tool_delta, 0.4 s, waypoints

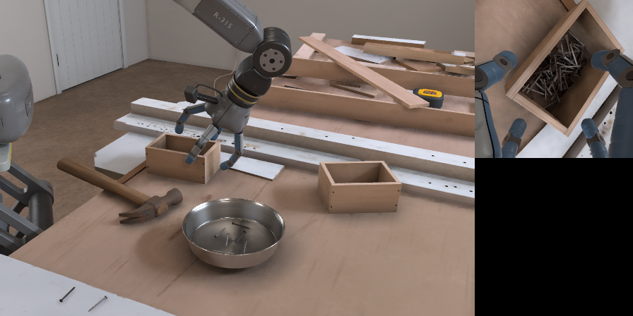R -57 384 850, -51 84 18, 34 0 94, 92, tips 0 -53 123, 53 0 123, 0 53 123, -53 0 123. Camera 442, 1 43 90, 100 -2 0

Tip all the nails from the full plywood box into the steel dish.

R498500508500500500501t500500500i500500500m500500500r500500500
